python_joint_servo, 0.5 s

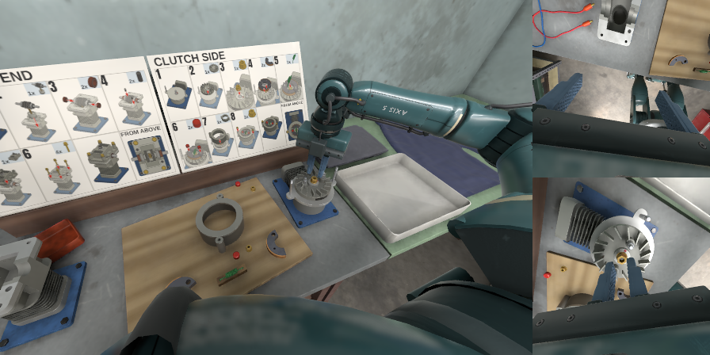R joints 78 64 -76 110 -94 95 -84, 427 -299 946, 0 0 -100, -78 -63 0, 19. L joints 126 78 -90 124 -63 114 -129, 299 330 1127, 0 0 -100, 0 -100 0, 110. Torso joints 380. Base. Camera 105 -30 1311, 66 -27 -70, -37 -93 0
right.servo_j([1.362, 1.111, -1.321, 1.919, -1.639, 1.658, -1.461])
right.gripper.move(0.019)
left.servo_j([2.204, 1.370, -1.578, 2.158, -1.097, 1.995, -2.248])
left.gripper.move(0.110)
torso.move(0.380)
base.move(0.000, 0.000, 0.000)

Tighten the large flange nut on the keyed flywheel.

right.servo_j([1.363, 1.115, -1.367, 1.917, -1.650, 1.612, -2.287])
left.servo_j([2.207, 1.367, -1.576, 2.154, -1.094, 1.998, -2.247])
torso.move(0.379)
